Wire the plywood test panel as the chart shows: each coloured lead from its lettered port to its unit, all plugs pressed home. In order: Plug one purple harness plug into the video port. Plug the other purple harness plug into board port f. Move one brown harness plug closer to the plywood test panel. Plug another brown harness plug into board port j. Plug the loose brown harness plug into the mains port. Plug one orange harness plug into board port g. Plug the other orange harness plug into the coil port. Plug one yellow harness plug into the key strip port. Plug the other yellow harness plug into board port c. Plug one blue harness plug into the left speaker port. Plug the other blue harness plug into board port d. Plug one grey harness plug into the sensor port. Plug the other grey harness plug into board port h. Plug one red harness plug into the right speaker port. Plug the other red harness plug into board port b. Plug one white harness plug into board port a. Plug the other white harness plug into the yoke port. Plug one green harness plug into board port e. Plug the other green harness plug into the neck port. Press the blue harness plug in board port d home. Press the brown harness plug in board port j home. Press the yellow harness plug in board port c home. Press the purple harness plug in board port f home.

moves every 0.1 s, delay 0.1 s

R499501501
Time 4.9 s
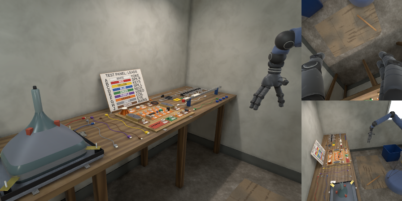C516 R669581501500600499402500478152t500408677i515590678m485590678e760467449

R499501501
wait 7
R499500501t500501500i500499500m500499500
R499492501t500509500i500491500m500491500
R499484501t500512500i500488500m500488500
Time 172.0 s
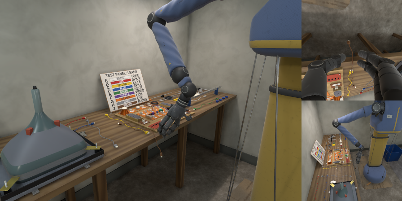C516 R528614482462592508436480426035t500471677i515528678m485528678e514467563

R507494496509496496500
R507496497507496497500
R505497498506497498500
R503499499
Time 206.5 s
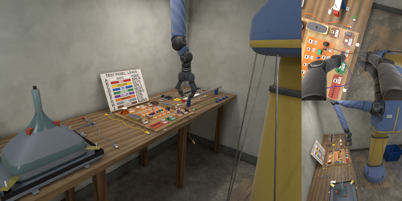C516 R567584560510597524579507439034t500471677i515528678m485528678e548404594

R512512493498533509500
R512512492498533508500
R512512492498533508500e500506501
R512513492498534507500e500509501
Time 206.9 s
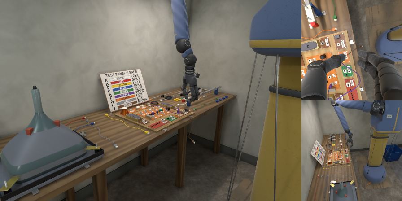C516 R572589557508598518540514409034t500471677i515528678m485528678e546408594

R512513493498534507500e498509500
R512513492498534507500e495509499
R512512492498534506500e494509498
R512512492497534505500e495510498
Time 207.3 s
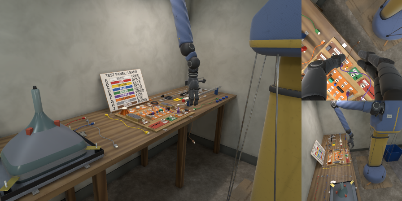C516 R576594554505599513490513401034t500471677i515528678m485528678e544413593

R512513492497533505500e493512497
R512513493497534505500e492514496
R512513493497534504500
R512512492497534504500
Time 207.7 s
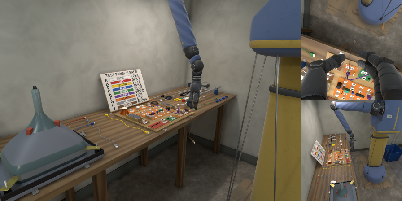C516 R580599551503600508449509415034t500471677i515528678m485528678e540418591

R512514492497533504500
R510518493498529504500
R508524495501523505500
R506531496505515506500
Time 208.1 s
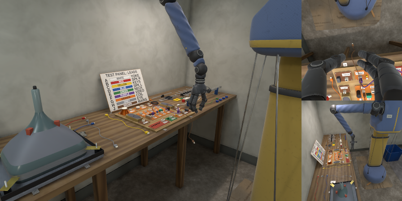C516 R585606548500600504413502451034t500471677i515528678m485528678e527434582

R504536497507509507500e475560470
R502539497509505508500e486561474
R503542498511502508500
R502544498512500508500
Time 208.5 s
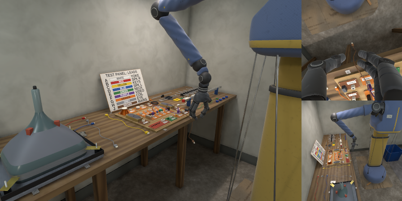C516 R585620547492599514408497462034t500471677i515528678m485528678e519459570

R500542498512499508500e499557475
R499536499511499507500e508545486
R500527499509500506500e510532493
R500517500506500504500e508518497
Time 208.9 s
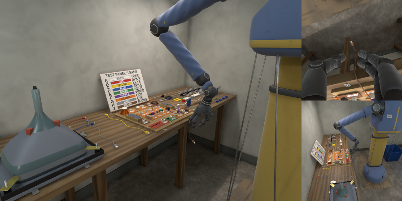C516 R585636547482594528408494461034t500471677i515528678m485528678e521479563

R501508500e504506500
hold
R500501499
hold
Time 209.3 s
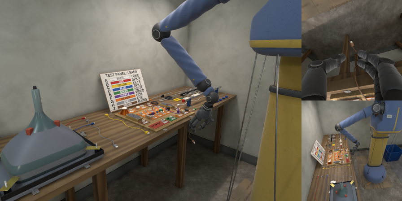C516 R585639548480593532408493461034t500471677i515528678m485528678e522482562

R501501499500499500500
R501502498501497498500
R499504498502494495500t500499500i500501500m500501500e501493505
R498507496504490492500
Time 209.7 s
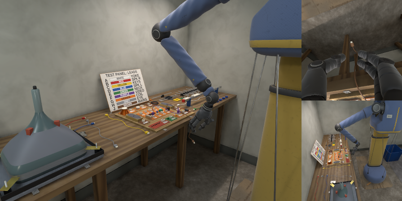C516 R585640547481593532409495458034t500471677i515528678m485528678e522481563

R497510496506486488500
R496513493507482484500
R495514494508479482500
R495515494507478481500
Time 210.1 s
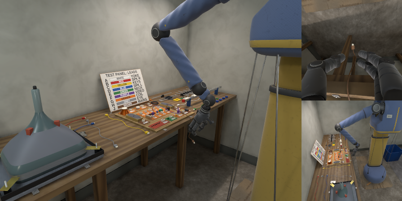C516 R584644545490593536422515440036t500470677i515529678m485529678e520483560

R495516495507480482500e489512480
R496519498505484485500e491514479
R498521501504488488500
R500521506503493492500
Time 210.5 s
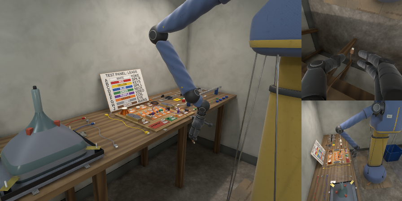C516 R583651544501591541446535423036t500470677i515529678m485529678e517489552

R500519506501497496500
R501514506501499499500
R501509503
hold
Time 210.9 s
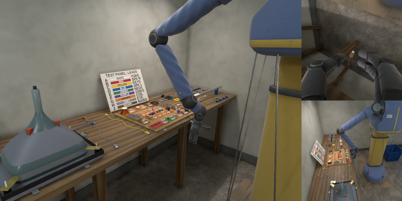C516 R583658546504590543452539422036t500470677i515529678m485529678e518493549

hold
R501501501t500501500i500499500m500499500
R501505503499500500500t500505500i500495500m500495500
R502509506498499500500
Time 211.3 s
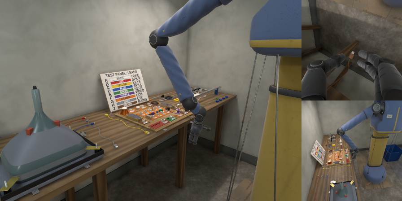C516 R583659547504590543452539422034t500471677i515528678m485527678e518493550

R502513508497499500500t500501500i500499500m500499500
R502514508497500500500t500504499i500497499m500497499
R502512507498500500500t500502500i500498500m500498500
R502509504t500504499i500497499m500497499
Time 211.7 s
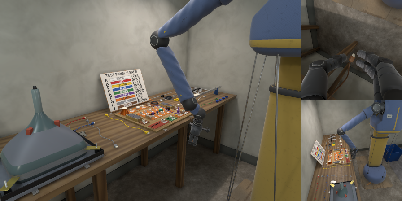C516 R583664550504592540452537420025t500475676i515524678m485524678e520494550

R501505502t500508498i500494499m500494499
Rt500499500i500500501m500500501
Ri500501501m500501501
Rt500501502i500498501m500498501
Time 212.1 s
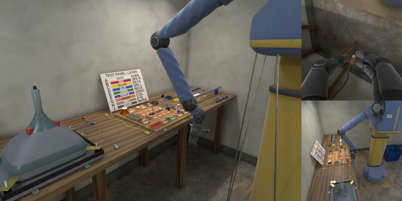C516 R583665551504592539452536420022t500477676i515522678m485522678e520495550

Rt500503501i500495500m500495500
Rt500504500
Rt500506500i500495500m500495500
Ri500495500m500495500
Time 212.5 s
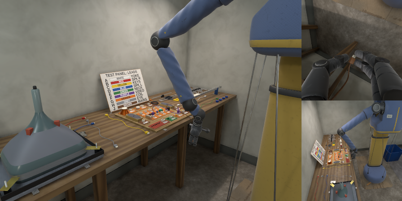C516 R583665551504592539452536420013t500481677i515517678m485517678e520495550

Rt500505500i500495500m500495500
Rt500506500i500495500m500495500
Rt500501500i500495500m500500499
Ri500494499m500500499
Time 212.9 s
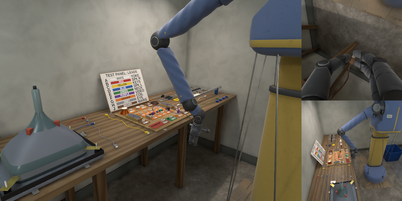C516 R583665551504592539452536420005t500485678i515512678m485514679e520495550

Rt500504498i500498499m500496498
Rt500510496i500498498m500492498
Rt500513495i500495497m500489497
Rt500513495i500494497m500488496
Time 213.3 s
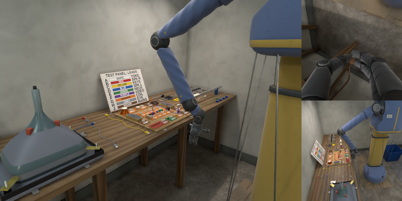C516 R583665551504592539452536420001t500488676i515508677m485515679e520495550

Rt500511495m500487495
Ri500498500m500486495
Rt500509496i500498500
hold
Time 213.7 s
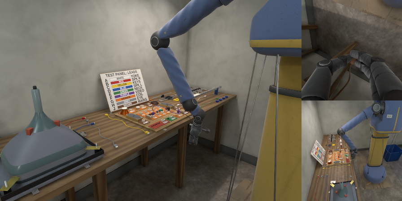C516 R583665551504592539452536420000t500489676i515504675m485515679e520495550

R502500499
R504498497500500499500
R506494495499500499500e496495500
R510488490498500498500
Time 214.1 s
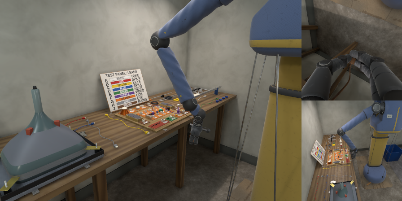C516 R584664550505592539453536420000t500489676i515503675m485515679e519495550

R515483485498500496500
R520478481497500495500
R524475478496499494500
R525473477496499494500
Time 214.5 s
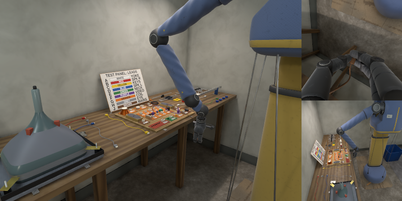C516 R592655542511593535456536418000t500489676i515503675m485515679e518490552

R524473477496500494500e495486505
R522476480496500495500
R518481483497500495500
R513487488498500496500
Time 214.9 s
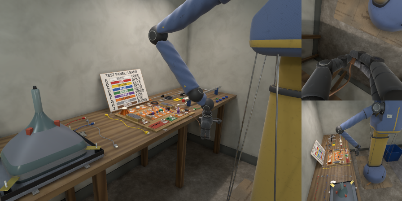C516 R601645534517594530459535416000t500489676i515503675m485515679e517486554

R509492492
R505496496499500499500
hold
hold
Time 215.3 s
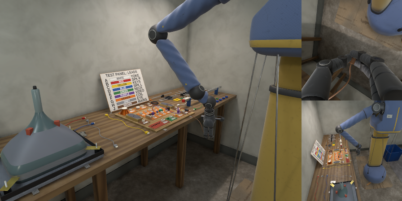C516 R603642531519594529460534415000t500489676i515503675m485515679e517485554

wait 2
Rm500485494
R503502498
R504503497
R505503496
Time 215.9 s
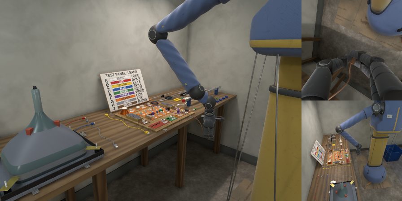C516 R604643531519594528460534415000t500489676i515503675m485515679e517486554

R505503496
R505503496
R505503496
R505503496
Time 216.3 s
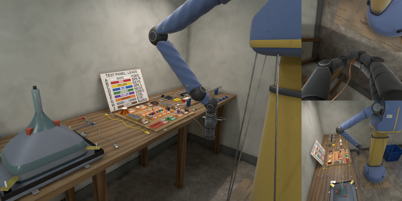C516 R605644529519594529460534415000t500489676i515503675m485515679e517488553

R505503496
R504503496
R505503496
R505503496
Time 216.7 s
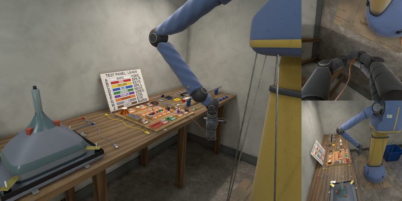C516 R607645527519594528459534415000t500489676i515503675m485515679e518491551

R505503497t500508497
R505504497
R505504496
R505503496t500507497i500501500m500486494e498504495
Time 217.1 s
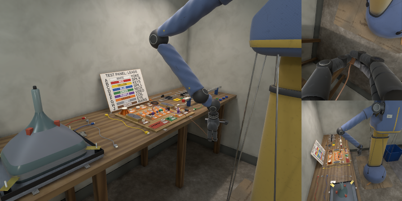C516 R608646526519594528460534415000t500488677i515503675m485515679e518493550

R505503496t500503499i500503501m500489496e498503495
R505503496i500504501m500490496
R505503496i500503501
R505503496t500506497i500501500
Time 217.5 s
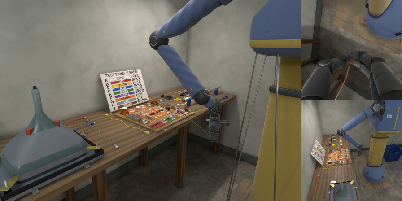C516 R610647525519594529459534415001t500487677i515506676m485513678e518495548

R505503495t500508497i500498499m500490496
R505503495
R505504496t500508497i500497499
R505504496t500509496m500489496
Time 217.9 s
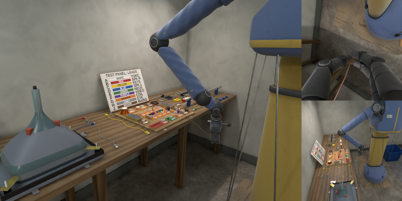C516 R612648523519594529460534415000t500487677i515504675m485513678e519497546

R500500500t500510495i500498499m500488495
Rt500511495
hold
R502501500t500510496m500487495
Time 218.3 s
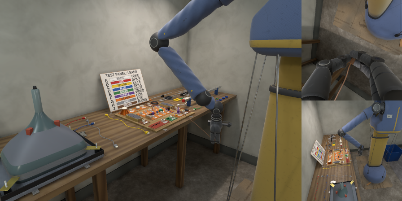C516 R611648523519594529460534415000t500488676i515503675m485514678e519497547

hold
hold
R501501500t500507497m500490496
Rt500503499m500497499
Rt500499500i500501500m500501500
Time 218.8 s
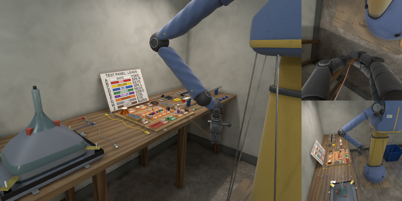C516 R612648523519594529460534415000t500488677i515503675m485514678e519497547

Rt500498500i500503500m500502500
Rt500497500i500504501m500503500
Rt500496500i500505501m500504500
Rt500488500i500516502m500511500
